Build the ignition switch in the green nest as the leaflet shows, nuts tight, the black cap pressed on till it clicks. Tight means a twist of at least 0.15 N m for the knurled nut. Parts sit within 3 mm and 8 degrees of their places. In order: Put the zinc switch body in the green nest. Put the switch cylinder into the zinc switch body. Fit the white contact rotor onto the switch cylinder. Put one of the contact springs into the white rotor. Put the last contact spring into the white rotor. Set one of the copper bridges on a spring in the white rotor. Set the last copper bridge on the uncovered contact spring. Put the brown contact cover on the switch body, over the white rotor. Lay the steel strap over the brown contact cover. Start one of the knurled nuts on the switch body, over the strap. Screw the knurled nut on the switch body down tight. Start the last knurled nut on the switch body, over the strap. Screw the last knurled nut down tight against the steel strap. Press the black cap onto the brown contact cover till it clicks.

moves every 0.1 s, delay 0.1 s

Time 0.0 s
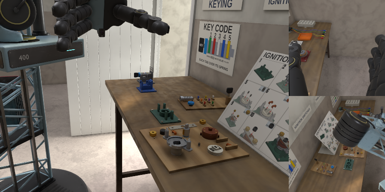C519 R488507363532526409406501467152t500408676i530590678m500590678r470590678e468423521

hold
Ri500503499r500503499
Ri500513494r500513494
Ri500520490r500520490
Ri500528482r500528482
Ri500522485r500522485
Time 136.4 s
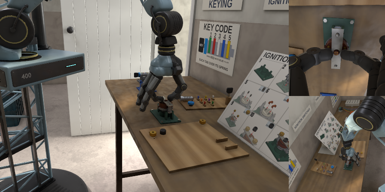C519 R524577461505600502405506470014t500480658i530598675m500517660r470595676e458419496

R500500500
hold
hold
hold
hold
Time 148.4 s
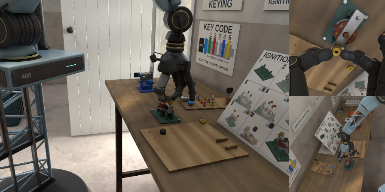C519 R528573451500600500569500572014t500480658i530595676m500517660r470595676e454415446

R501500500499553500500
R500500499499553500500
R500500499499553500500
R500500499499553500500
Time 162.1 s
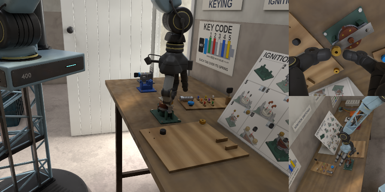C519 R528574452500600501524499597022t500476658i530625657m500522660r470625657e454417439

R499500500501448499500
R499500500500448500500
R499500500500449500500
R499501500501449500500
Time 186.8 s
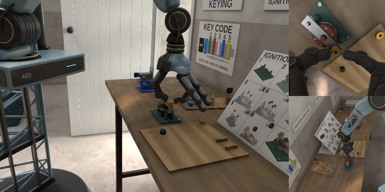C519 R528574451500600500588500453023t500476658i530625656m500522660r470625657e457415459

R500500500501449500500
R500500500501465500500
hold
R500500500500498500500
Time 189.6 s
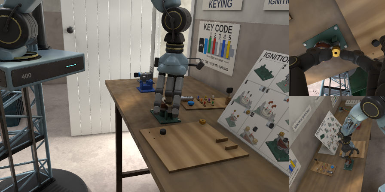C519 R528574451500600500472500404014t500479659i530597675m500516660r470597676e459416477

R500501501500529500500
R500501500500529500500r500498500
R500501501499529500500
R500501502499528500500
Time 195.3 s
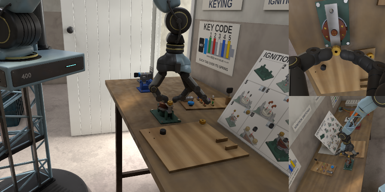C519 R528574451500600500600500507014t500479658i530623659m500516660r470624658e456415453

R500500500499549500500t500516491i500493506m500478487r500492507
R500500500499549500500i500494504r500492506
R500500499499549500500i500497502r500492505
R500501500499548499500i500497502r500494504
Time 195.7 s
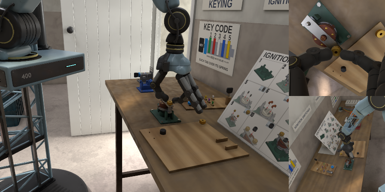C519 R528574451500600500587500451014t500479658i530612668m500516660r470615665e457415462

R500501500499541499500i500495503r500493504
R499500500500534500500r500492505
R500501500500530500500
R500501500499528500500i500497502r500494503
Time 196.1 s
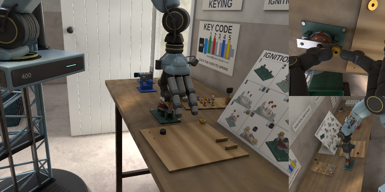C519 R528574451500600500535500406014t500479659i530606671m500516660r470605671e458415469

R499501500499528500500
R499501500500529500500
R500501500500529500500i500499500r500497501
R500500501499528500500
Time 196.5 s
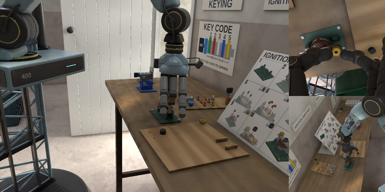C519 R527574451500600500494500400014t500480659i530603673m500517660r470599674e458416475

R500500501499528500500r500496502
R500501501500529500500i500497501r500497501
R500501500500529500500
R500501501499529500500i500495502
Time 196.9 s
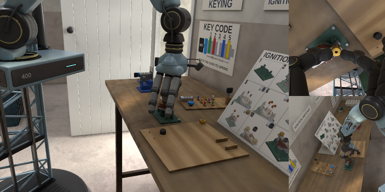C519 R527574451500600500454500411014t500480659i530602673m500517660r470596676e459417480

R500501501499529500500i500495502
R500501501500527500500
R500500500500517500500
R500500500
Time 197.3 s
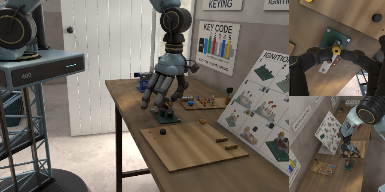C519 R527574451500600500422500437014t500480659i530596676m500517660r470594676e460418486

hold
hold
R500500500500512500500
R500500500500524500500
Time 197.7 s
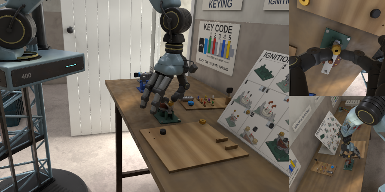C519 R527574451500600500419500441014t500480659i530595676m500517660r470594676e460418487

R500500501500529500500
R500500501500529500500
R500500500499529500500
R500500500499528500500
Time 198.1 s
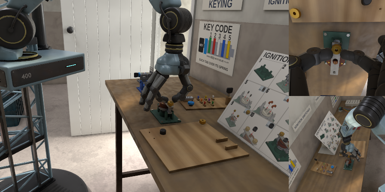C519 R527574452500600500405500470014t500480659i530595676m500517660r470594676e461420492

R500500500500528500500
R500500499500527500500
R500500499500517500500
hold
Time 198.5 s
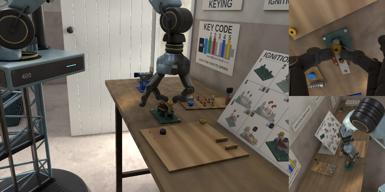C519 R527574452500600500401500515014t500480659i530595676m500516660r470594676e462422498

R499500499500501500500
hold
hold
Rt500512493m500483491
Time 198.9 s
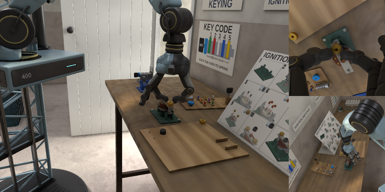C519 R527574452500600500402500521013t500480659i530595676m500516660r470594676e462423499

R499500500500499500500t500504498m500494498
R499500500500496500500t500499500m500500501
R499500499500492501500m500501500
R500500499500484501500t500499500
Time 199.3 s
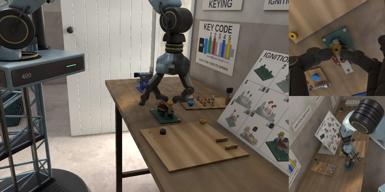C519 R527574452500600500402500520014t500479659i530595676m500516661r470594676e462422498

R500500499500475500500t500498500m500502500
R500500499501463499500t500496500i500502499m500504500r500502499
R500500500501454500500t500495500m500506500
R500499499500450500500t500497499i500514493m500504499r500514493
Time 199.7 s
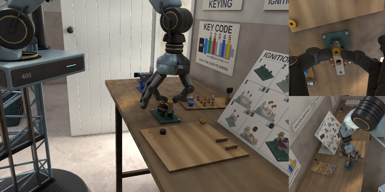C519 R527574452500600500402500483017t500478659i530595676m500518661r470595676e461420493

R500499499501449500500t500499499i500517491r500517491
R500499499501449500500t500501499i500516490r500517490
R501500499501449500500i500514490r500516489
R500500500501449500500i500512490r500513490
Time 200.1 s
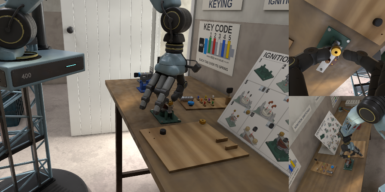C519 R527574451500600499439499421024t500475658i530611668m500522660r470610668e459417483

R500499499501449500500i500510492r500510492
R500500499501449500500
R501500500501449500500
R500500500501449500500i500501499
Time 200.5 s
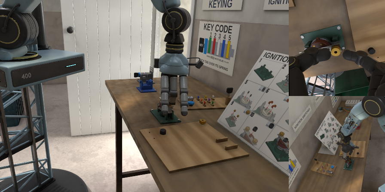C519 R528574451500600500510500401023t500476658i530624658m500522660r470623658e458416473

R500499500501449500500r500501499
R500499500501449500500
R501500500501449500500
R500500500501449500500
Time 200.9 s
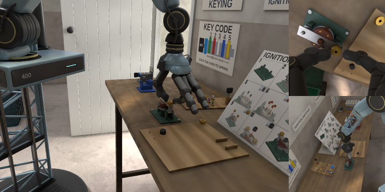C519 R528574451500600500576500435023t500476658i530624657m500522660r470624657e457415463

R500500500501449500500
R500500500501449500500
R500500500501453500500
R500500500501471500500
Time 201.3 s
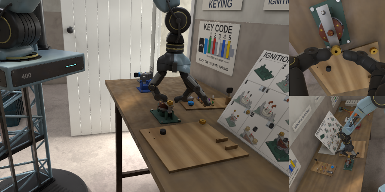C519 R528574451500600500600500495023t500476658i530624657m500522660r470625657e456415454

R499499500501489500500
hold
R500500500
Rt500502500m500499500
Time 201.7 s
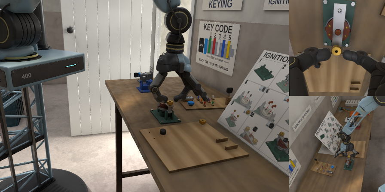C519 R528574451500600501595500532023t500476658i530624657m500522660r470625657e455415450

R500501500499502500500t500505500m500495500
R500501501499503500500
R500500501499504500500t500504500m500495500
R500500500500507500500t500499500m500495500
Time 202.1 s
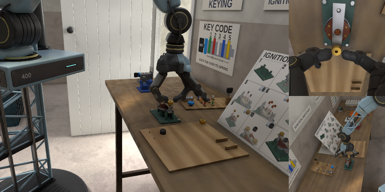C519 R528574451500600500596500529017t500479658i530624657m500519660r470625657e456415451

R500500500500516500500m500495500
R500500500500525500500t500502498i500500501m500497498r500499501
R500500500499536500500t500508496i500494505m500490494r500494505
R499500499499545500500t500514493i500493506m500483489r500493506
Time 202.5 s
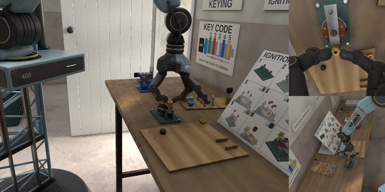C519 R528574451500600500600500507014t500478658i530625657m500515660r470625657e456415454

R500500500499548500500t500515492i500490508m500480488r500493506
R500500500500549500500t500516491i500493505m500478487r500492506
R500500500499549500500i500496503r500492506
R499500499499548500500i500498501r500492506
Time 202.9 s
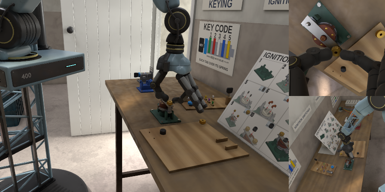C519 R528574451500600500582500443014t500479659i530611668m500516660r470617663e457415462

R500500500499541500500r500492505
R500501500500534500500i500501499r500492505
R500501500500529500500r500492505
R500501500499528500500r500492504
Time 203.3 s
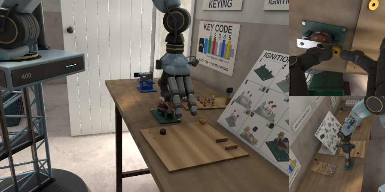C519 R528574451499600500540500408014t500479659i530604673m500516660r470608670e458415469

R499501500499529500500
R500501500499529500500
R500501500499528500500i500504497r500496502
R500501501499528500500
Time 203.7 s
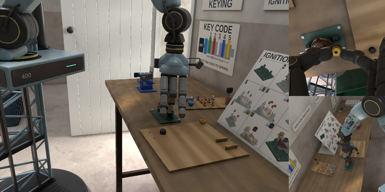C519 R527574451499600500494500400014t500479659i530604673m500516660r470599674e459416475

R499501501500529500500
R499501501500529500500
R500501501499529500500
R500501501499529500500
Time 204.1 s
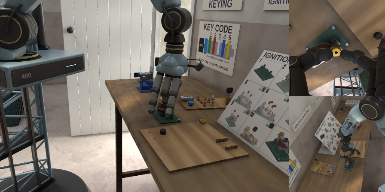C519 R527574451500600500459500409014t500480659i530602674m500517660r470596676e459417480

R500500501500529500500
R500501500500527500500
R500501500500517500500
hold
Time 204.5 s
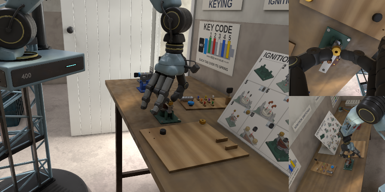C519 R527574451500600501425500434014t500480659i530602674m500517660r470596676e460418485

hold
R500501500499512500500
R500501501499523500500
R500501501500528500500
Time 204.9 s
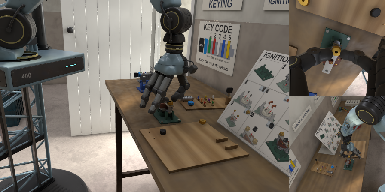C519 R527574451500600500416500446014t500480659i530602674m500517660r470596676e460418487

R500501501500529500500
R501500500500529500500
R501500501499529500500e503507519
R501501500499529500500
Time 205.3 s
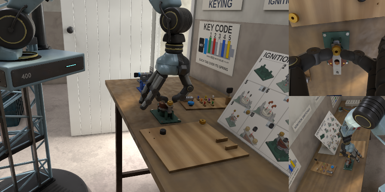C519 R527574452500600501401500485014t500480659i530602674m500517660r470596676e461420493

R500500501500527500500
R500500500500517500500
hold
R500500500
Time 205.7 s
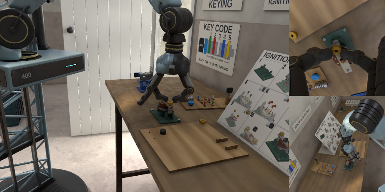C519 R527574452500600500402500519014t500480659i530602674m500517661r470596676e462422499

hold
Rt500511494i500505497m500482490r500499500
Rt500504498i500502499m500493497
R500500500500499500500t500499500i500501500m500500501r500501500
